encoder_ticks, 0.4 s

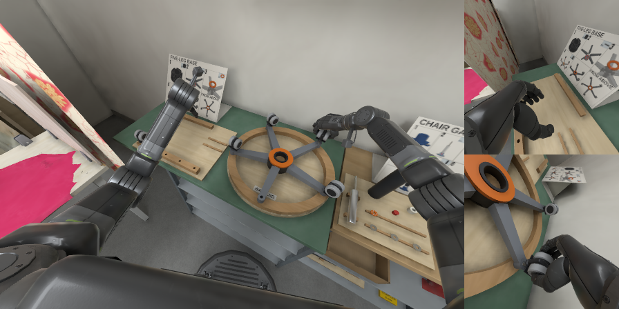R joints 66 36 -62 50 85 -47 -66, 679 -316 126, 35 -23 -91, 51 86 -2, 39, tips 15 20 124, 22 74 125, 5 74 125, -11 74 121, -27 70 109. L joints 45 21 -25 92 -3 -101 93, 608 285 229, 43 -14 -89, -32 -95 0, 60, tips 15 -9 124, 21 -85 126, 4 -84 125, -12 -85 122, -28 -87 109. Torso joints 347. Base. Head 9 50. Camera 74 11 654, 62 10 -78, 16 -99 0
2795,2455,1340,2614,3015,1514,1294,39,15,20,124,22,74,125,5,74,125,-11,74,121,-27,70,109,2562,2289,1766,3097,2016,899,3102,60,15,-9,124,21,-85,126,4,-84,125,-12,-85,122,-28,-87,109,347,0,0,2048,2152,2620

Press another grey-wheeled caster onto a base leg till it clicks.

2797,2425,1355,2543,3035,1516,1234,25,18,64,106,21,48,118,5,61,121,-11,67,120,-27,70,109,2562,2289,1766,3098,2016,899,3102,60,16,-10,124,21,-85,126,4,-84,126,-12,-85,122,-28,-87,109,347,0,0,2048,2152,2620
